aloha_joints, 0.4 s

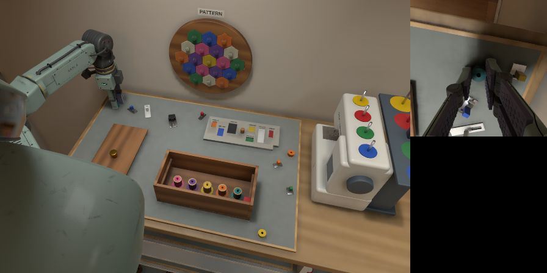R joints -60 93 91 76 -93 -89 64, 793 233 30, 0 0 -100, 98 18 0, 19. Torso joints 604. Base. Camera 70 -277 788, 64 15 -76, 23 -97 0
[-1.048, 1.616, 1.595, 1.318, -1.617, -1.557, 1.123, 0.16, 0.604, 0.000, 0.000, 0.000]

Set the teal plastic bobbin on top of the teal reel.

[-1.049, 1.641, 1.591, 1.321, -1.640, -1.566, 1.122, 0.09, 0.606, 0.000, 0.000, 0.000]
